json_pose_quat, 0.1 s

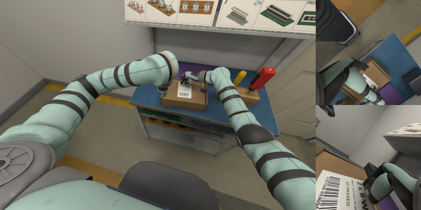R 645 33 84, 5 44 -90, 43 80 42, 0, tips 17 37 68, 15 40 105, 5 37 63. L 509 109 212, 91 10 -41, 40 9 91, 81, tips 13 10 103, 18 -87 105, 3 -89 106. Base. Camera 157 22 564, 53 18 -83, 27 -96 -4
{"right": {"position": [0.645, 0.033, 0.084], "rotation": [0.026, -0.220, -0.949, -0.225], "gripper": 0.000, "thumb": [0.017, 0.037, 0.068], "index": [0.015, 0.040, 0.105], "middle": [0.005, 0.037, 0.063]}, "left": {"position": [0.509, 0.109, 0.212], "rotation": [0.371, 0.548, 0.637, 0.396], "gripper": 0.081, "thumb": [0.013, 0.010, 0.103], "index": [0.018, -0.087, 0.105], "middle": [0.003, -0.089, 0.106]}, "base": [0.000, 0.000, 0.000]}

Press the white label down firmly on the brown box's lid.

{"right": {"position": [0.648, 0.013, 0.081], "rotation": [0.026, -0.221, -0.949, -0.225], "middle": [0.005, 0.036, 0.063]}, "left": {"position": [0.510, 0.109, 0.211], "index": [0.018, -0.089, 0.104], "middle": [0.003, -0.090, 0.106]}}
